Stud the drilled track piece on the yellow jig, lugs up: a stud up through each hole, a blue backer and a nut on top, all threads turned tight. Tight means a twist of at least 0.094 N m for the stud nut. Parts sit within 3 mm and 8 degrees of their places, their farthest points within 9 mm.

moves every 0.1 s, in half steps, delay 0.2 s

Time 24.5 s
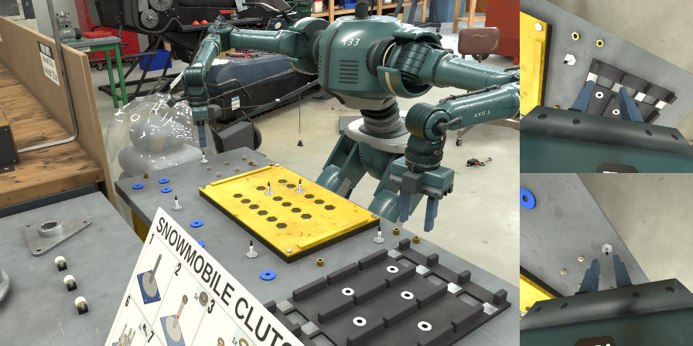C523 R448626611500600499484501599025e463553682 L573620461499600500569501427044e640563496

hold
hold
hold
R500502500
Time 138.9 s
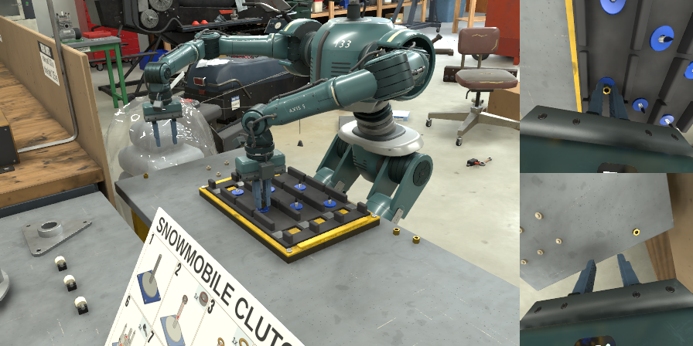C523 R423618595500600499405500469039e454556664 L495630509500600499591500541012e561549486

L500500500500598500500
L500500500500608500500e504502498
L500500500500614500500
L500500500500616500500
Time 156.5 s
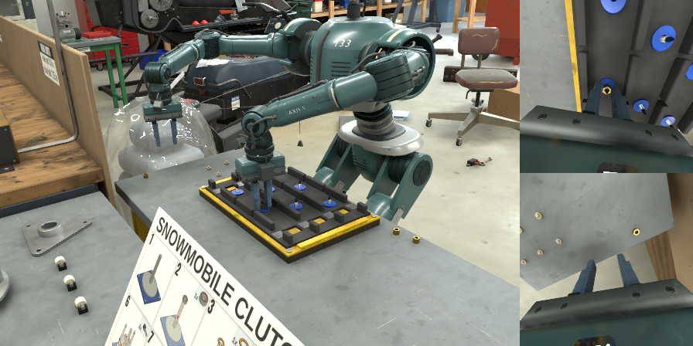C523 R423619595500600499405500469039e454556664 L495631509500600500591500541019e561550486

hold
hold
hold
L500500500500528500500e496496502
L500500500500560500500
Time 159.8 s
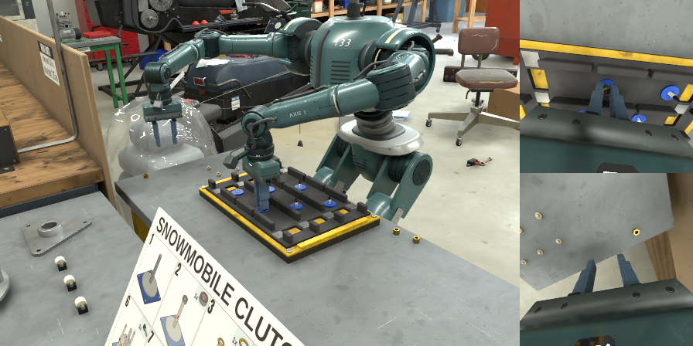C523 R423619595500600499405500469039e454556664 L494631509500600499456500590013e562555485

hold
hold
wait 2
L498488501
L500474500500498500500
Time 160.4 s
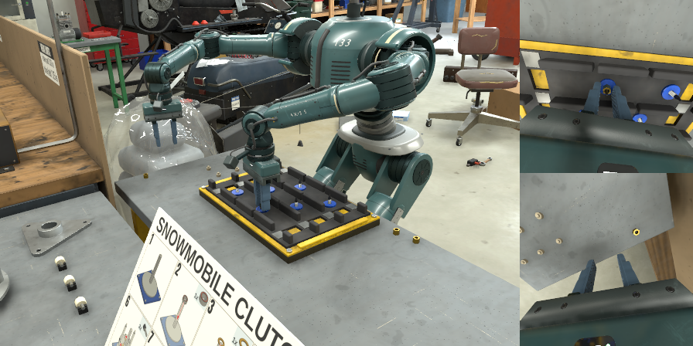C523 R423618595500600499405500469039e454556664 L495631509500600499457500590021e562555485

L512462497500490500500
L527462491500476500500
L555476484500446500500e555480484
L580492477500420500500e577488480
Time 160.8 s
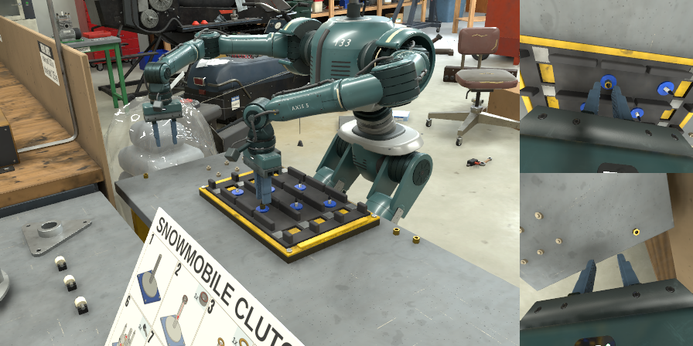C523 R423619595500600499405500469039e454556664 L496626509500600499452500588021e564553485

L598498472500402500500e597500480
L608500470500394500500e608506485
L609500469500392500500e621508492
L608500470502392499500e619514502
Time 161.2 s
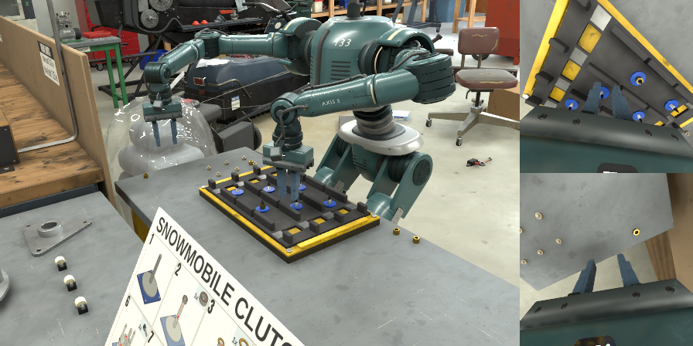C523 R423618595500600499405500469039e454556664 L513624504499600499411500545021e580550481

L608500470502392499500
L608500470500392500500
L608500470499392498500
L607500468501392497500
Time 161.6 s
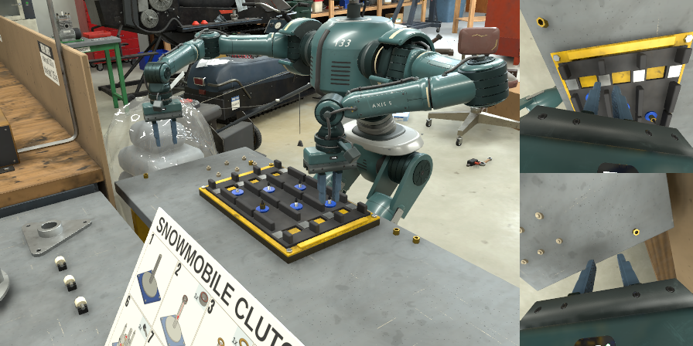C523 R423618595500600499405500469039e454556664 L537624497499600499405499469021e606553481

L605502469502392499500
L603508470500396500500
L586526476500414500500e579534562
L565548482502436499500e551528546
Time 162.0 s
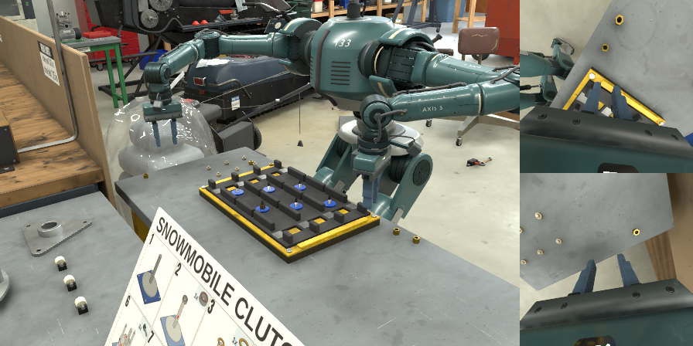C523 R423619595500600499405500469039e454556664 L559624491499600499455499411021e632561490

L534554488500464500500
L515546495499486498500
L502528499
L500512500
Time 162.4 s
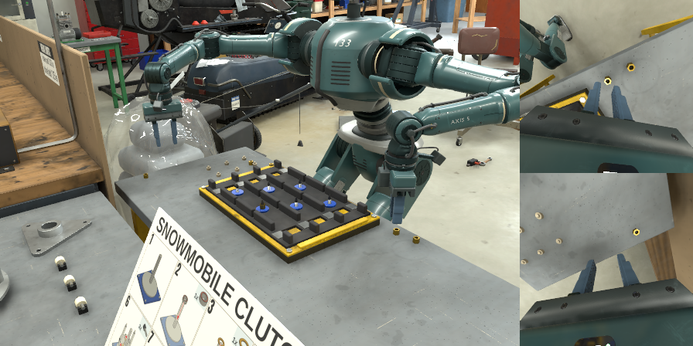C523 R423618595500600499405500469039e454556664 L571633487499600499493499400021e645566500

L500504500500500500500
hold
hold
hold
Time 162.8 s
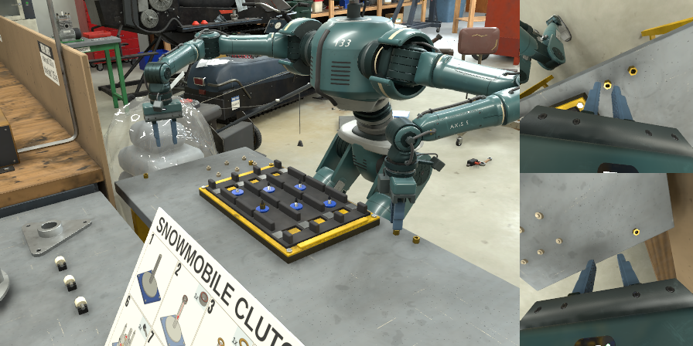C523 R423618595500600499405500469039e454556664 L571636487500600499494499400021e644566500

hold
L501500497500498500500
L501506497500496500500
L501512497
L502518499
L500520500
L500514500
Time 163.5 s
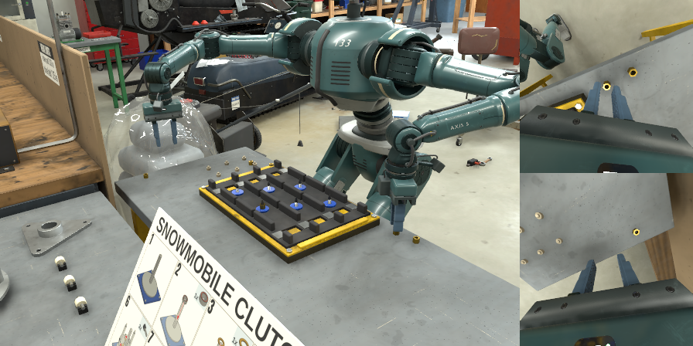C523 R423618595500600499405500469039e454556664 L571637487500600499496499400021e644566500

L500508500
hold
hold
L500500500500500500479
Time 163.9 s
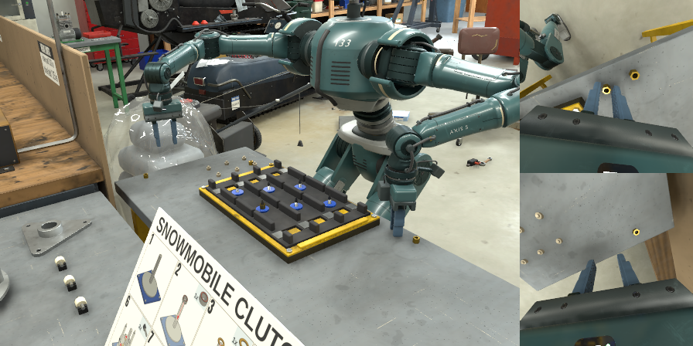C523 R423618595500600499405500469039e454556664 L571640487500600499496499400021e643565499

hold
hold
hold
hold
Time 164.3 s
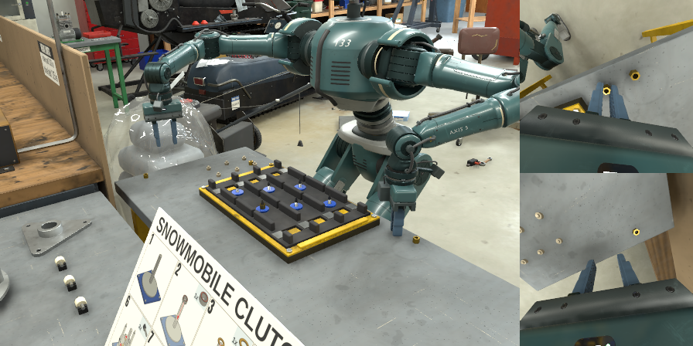C523 R423618595500600499405500469039e454556664 L571641487500600499496499400013e643565499

hold
L496490502500494500500
L488476503500486500500
L469452513500464500500
L446432522502440499500
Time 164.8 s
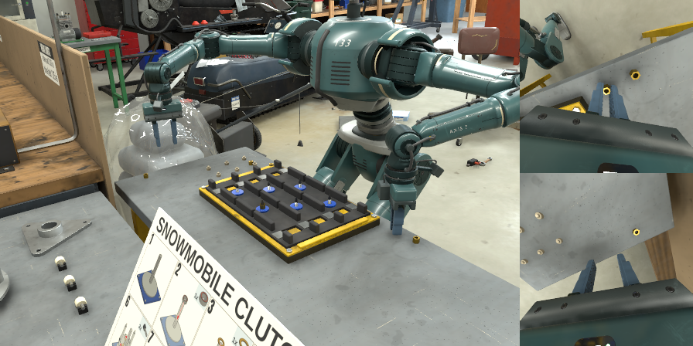C523 R423618595500600499405500469039e454556664 L571639487500600499499499400012e643565499

L428430531502418499500
L419444535500406500500
L416468537500400500500
L415488535500398500500e400462455
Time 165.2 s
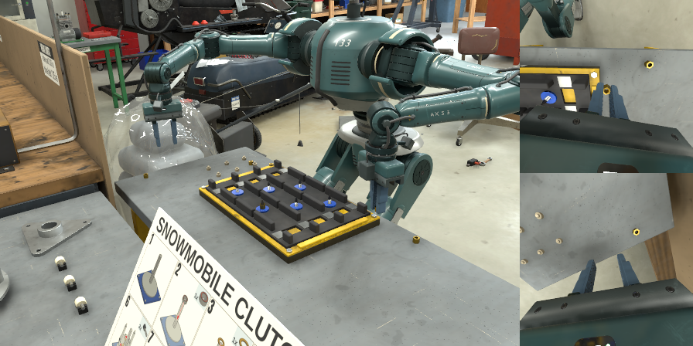C523 R423618595500600499405500469039e454556664 L559626492500600499544499410012e635563493

L415500535500398500500e394460460
L415500535500398500500
L416502537501396502500
L415500535501398502500
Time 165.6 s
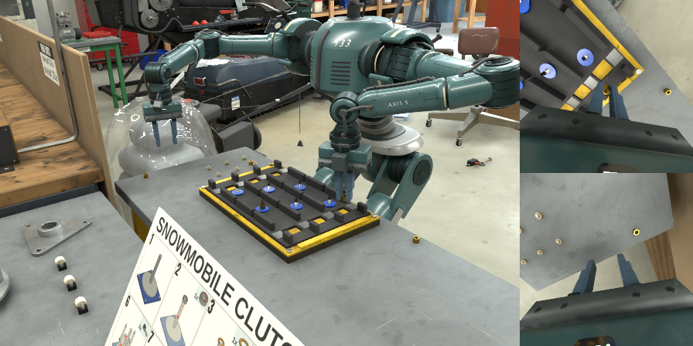C523 R423619595500600499405500469039e454556664 L541623500501600499593499463012e614555483

L416500534501400502500
L422500531500408500500e405484502
L441500524498428501500e431482505
L461500517498452501500
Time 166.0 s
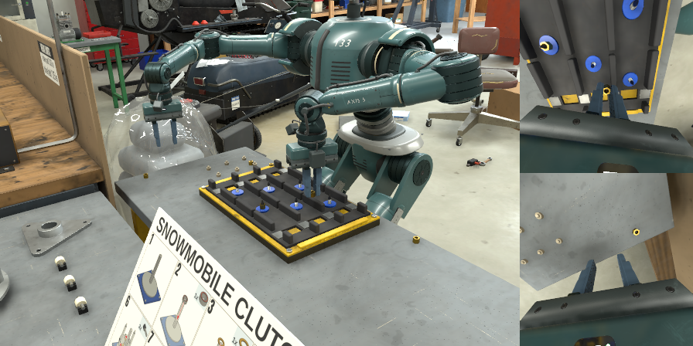C523 R423618595500600499405500469039e454556664 L523623507501600500594500534012e592551480

L484504508501476502500
L495506503501492502500
L500508500
hold
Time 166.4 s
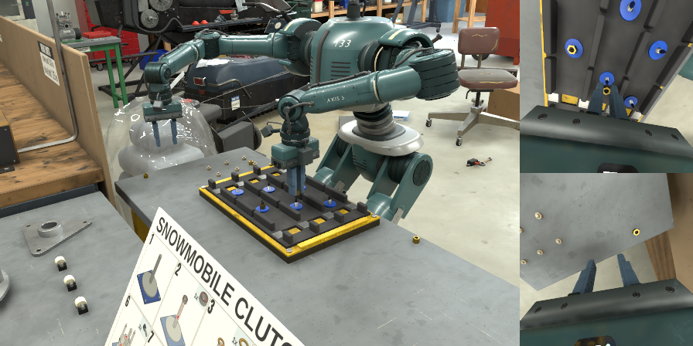C523 R423618595500600499405500469039e454556664 L516624510500600500580500560012e581549481

L500502500
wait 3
L500502500
L499506503
L499510503
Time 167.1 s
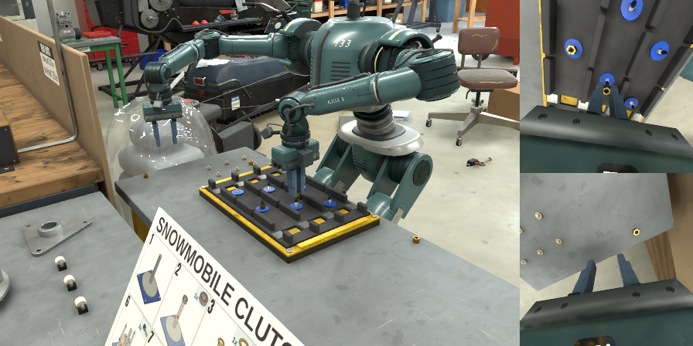C523 R423618595500600499405500469039e454556664 L516625510500600500580500560012e581549481

L499516503
L500520500
L500522500
L500520500
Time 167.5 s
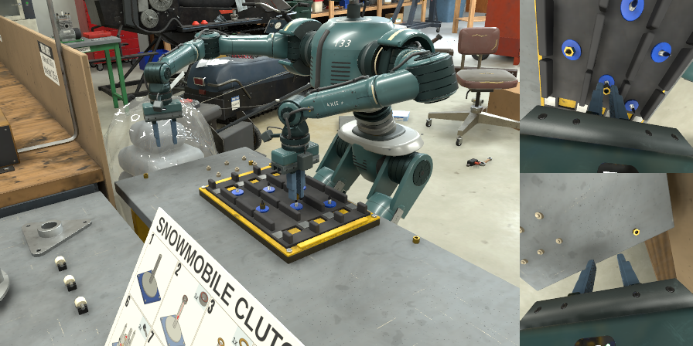C523 R423618595500600499405500469039e454556664 L515627511500600499580500560012e581550481

L500512500
L500506500500504500500
L500504500500530500500
L500504500500562500500
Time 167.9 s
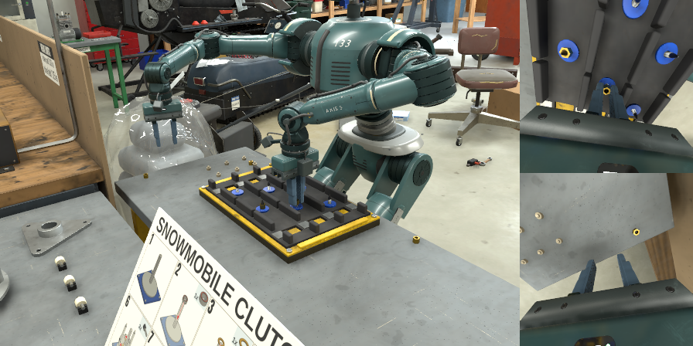C523 R423618595500600499405500469039e454556664 L515631511500600499580500560012e580552481

L500504500500590500500e500496500
L500504500500606500500
L500504500500614500500
L500504500502616499500e498498501
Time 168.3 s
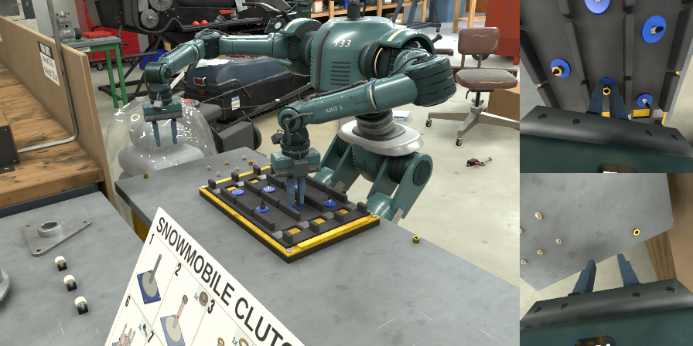C523 R423618595500600499405500469039e454556664 L515631511500600499597501525012e580552481

L500504500501616497500
L502504499499616498500
L502504499500616500500
L502504499502616499500e502496499
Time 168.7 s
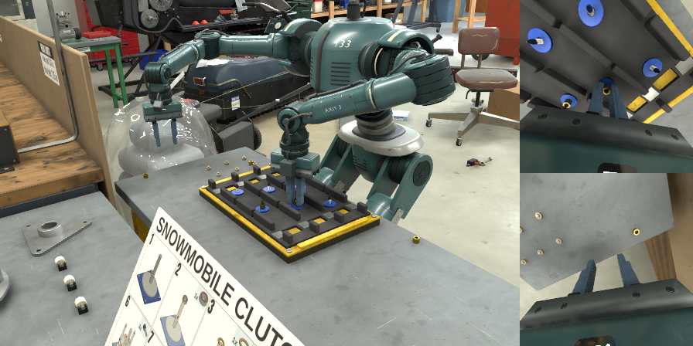C523 R423619595500600499405500469039e454556664 L515631511500600499578499437012e579551481

L502504499501616497500
L500504500499616498500
L502504499500616500500e500500500
L502504499500616500500
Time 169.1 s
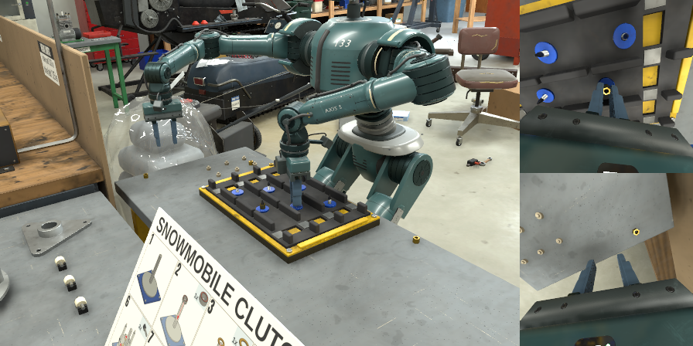C523 R423618595500600499405500469039e454556664 L515631511500600499516499401012e579551481

L502504499500616500500
L502504499499616498500e500496500
L502504499500616500500
L502504499500616500500
